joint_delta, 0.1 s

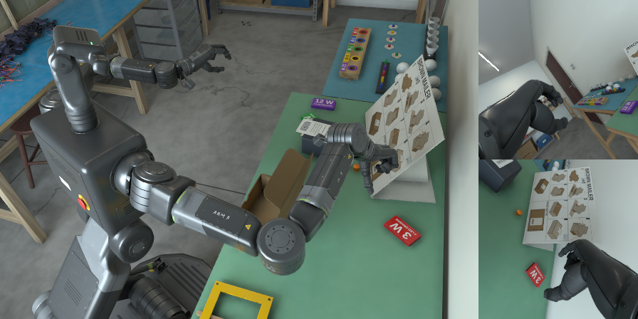R joints 70 78 -54 93 61 -71 3, 504 -551 989, -2 -39 -92, 100 5 -4, 53, tips 15 0 124, 15 93 125, 6 44 74, -10 40 66, -21 39 59. L joints 83 49 -85 118 -7 -58 89, 595 128 1053, 77 -14 -62, -61 11 -79, 30, tips 15 -24 125, 23 -69 125, 6 -69 125, -10 -40 66, -21 -39 59. Torso joints 260. Base. Camera -233 -841 1825, 47 54 -70, 69 -72 -9

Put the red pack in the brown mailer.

R452478478438431563558499t500500501m500500501r500501500l500500500 L500500500500500500500501t500500500i500500500m500500500r500500500l500500500 B500500500
